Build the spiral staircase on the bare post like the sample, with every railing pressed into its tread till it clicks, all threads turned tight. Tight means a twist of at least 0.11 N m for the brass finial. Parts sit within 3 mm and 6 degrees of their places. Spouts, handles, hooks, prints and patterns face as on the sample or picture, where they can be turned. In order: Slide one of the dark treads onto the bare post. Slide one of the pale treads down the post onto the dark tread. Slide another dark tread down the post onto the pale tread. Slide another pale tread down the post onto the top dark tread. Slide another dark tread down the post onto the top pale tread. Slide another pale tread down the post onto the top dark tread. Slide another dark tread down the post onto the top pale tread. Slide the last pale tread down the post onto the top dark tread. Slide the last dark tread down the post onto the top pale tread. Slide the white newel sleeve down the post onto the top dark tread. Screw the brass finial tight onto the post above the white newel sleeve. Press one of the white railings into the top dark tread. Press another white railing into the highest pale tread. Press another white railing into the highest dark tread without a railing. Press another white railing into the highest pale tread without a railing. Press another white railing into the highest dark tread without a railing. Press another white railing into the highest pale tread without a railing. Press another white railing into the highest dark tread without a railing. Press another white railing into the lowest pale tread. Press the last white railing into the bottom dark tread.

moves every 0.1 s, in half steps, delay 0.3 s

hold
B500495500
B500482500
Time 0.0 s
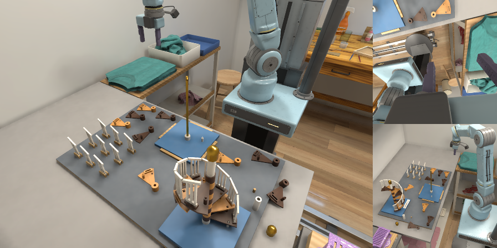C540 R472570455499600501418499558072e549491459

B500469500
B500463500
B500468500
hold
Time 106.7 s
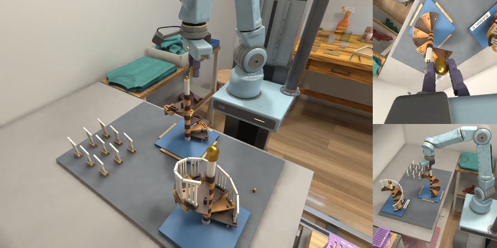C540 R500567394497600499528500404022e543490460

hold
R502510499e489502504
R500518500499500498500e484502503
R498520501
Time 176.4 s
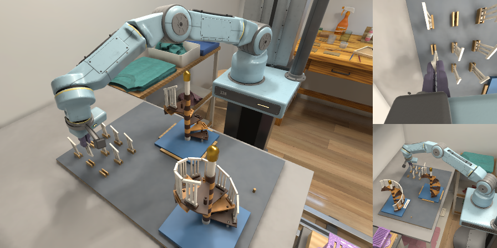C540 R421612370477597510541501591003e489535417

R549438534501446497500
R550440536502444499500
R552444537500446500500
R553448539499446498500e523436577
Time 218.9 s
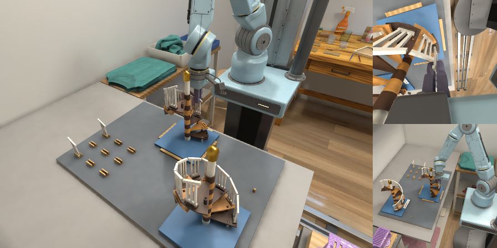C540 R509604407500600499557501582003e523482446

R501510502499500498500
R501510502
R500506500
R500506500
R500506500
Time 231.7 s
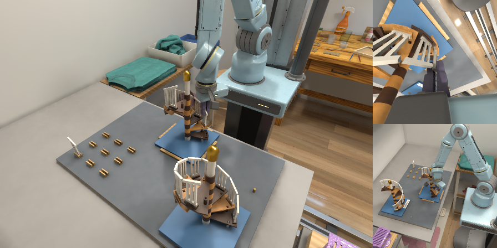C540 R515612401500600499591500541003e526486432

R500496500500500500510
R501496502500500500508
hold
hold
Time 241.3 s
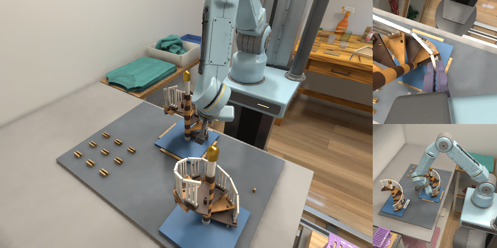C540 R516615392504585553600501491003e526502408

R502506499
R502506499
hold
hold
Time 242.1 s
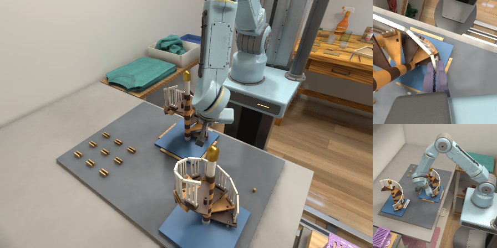C540 R516617392504586552600500491003e526503407

R501518502
R501520502
R501518502
R501510502
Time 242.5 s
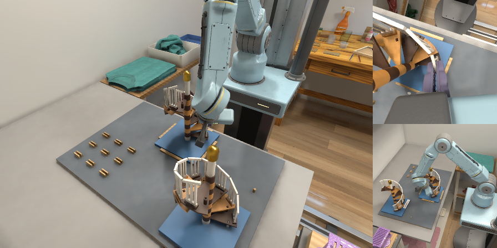C540 R516618392504585552600500491004e525504406

R501504504
R501498504
R501494502e496496506
hold
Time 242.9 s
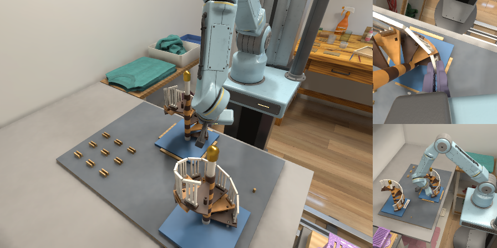C540 R516618392504585552600500492003e525504406

R501494502
hold
hold
hold
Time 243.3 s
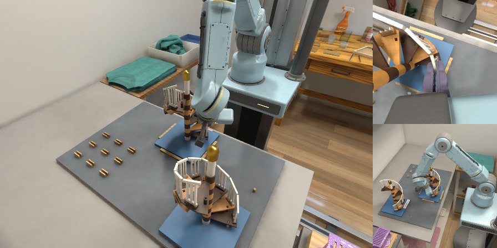C540 R516618392505586551600500492003e525504407

R503496501503502501510
R503496501503502501508
hold
hold
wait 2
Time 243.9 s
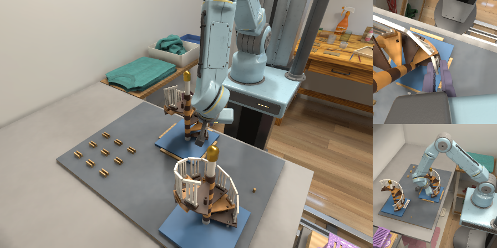C540 R516617393505586552600500491014e525503407

R497492499
R494482500
R496470499
R497464499498500501540
R501458489492500501540
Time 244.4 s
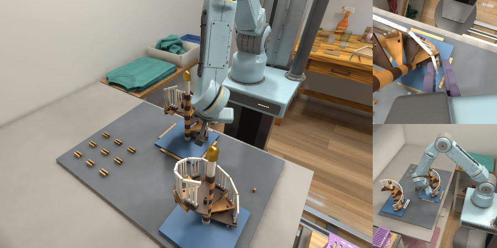C540 R515615392505585552600500491014e525502408

R504456480484500501540
R506456466472500503540
R506458456461498504537
R508462449457498504500e513460551
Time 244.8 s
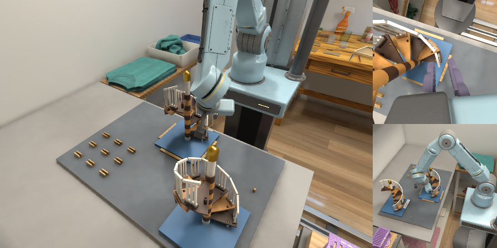C540 R515606390504589546600500491035e528496413

R513466445455500504500e518464542
R515468442459500503500e529468530
R513466445465500503500e534476520
R510472459477500501500e527484512
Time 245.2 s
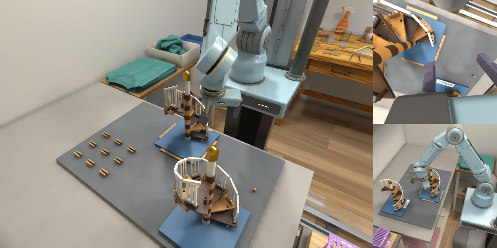C540 R517598380501598518600501491072e532487423

R506478475488500502500e518490504
R503490489e509496501
hold
hold
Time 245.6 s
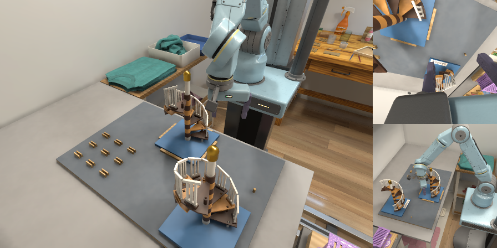C540 R520592370499600500600501491072e538483426

hold
hold
hold
hold
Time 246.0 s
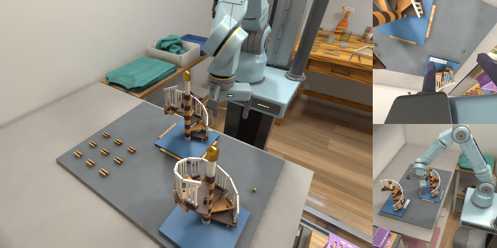C540 R520591370499600499600501491072e539483426

hold
hold
hold
hold
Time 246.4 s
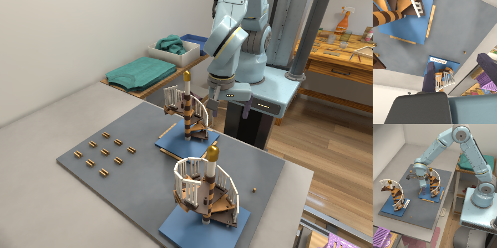C540 R520591370499600499600501491072e539483426

done
